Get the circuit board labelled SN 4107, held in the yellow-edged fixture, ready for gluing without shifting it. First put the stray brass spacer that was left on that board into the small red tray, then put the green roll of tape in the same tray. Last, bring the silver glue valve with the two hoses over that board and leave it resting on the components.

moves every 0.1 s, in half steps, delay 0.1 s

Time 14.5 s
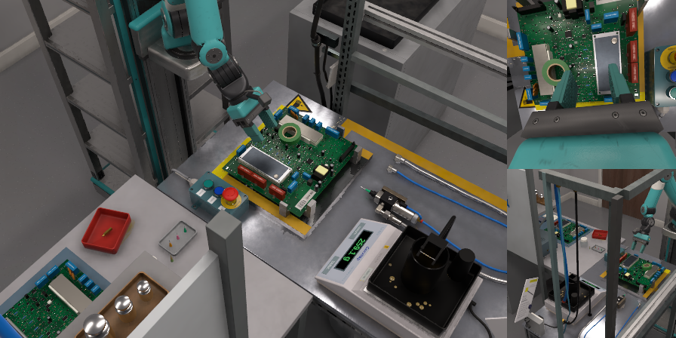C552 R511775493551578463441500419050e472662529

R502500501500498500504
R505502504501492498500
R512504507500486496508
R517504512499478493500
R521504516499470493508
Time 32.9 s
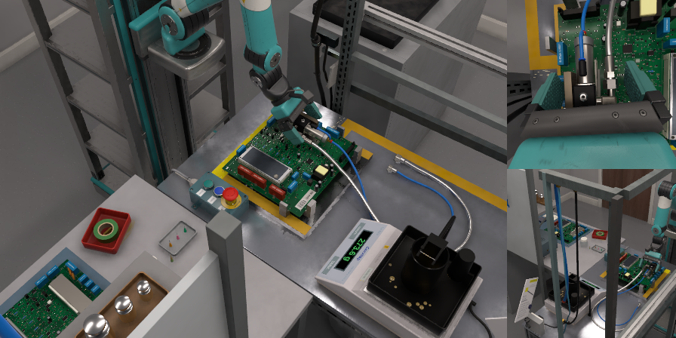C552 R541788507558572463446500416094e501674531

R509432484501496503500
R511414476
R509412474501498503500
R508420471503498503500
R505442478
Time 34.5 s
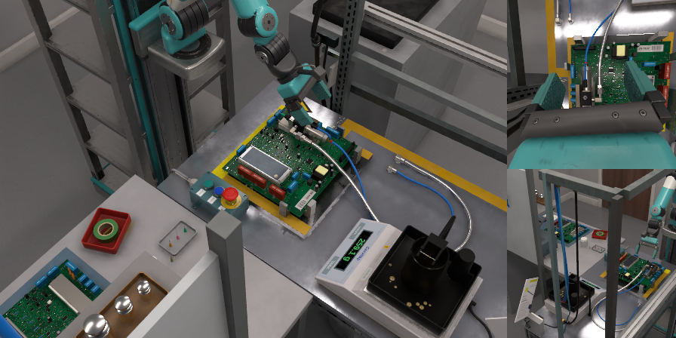C552 R544761499557575466449500414094e483659544

done
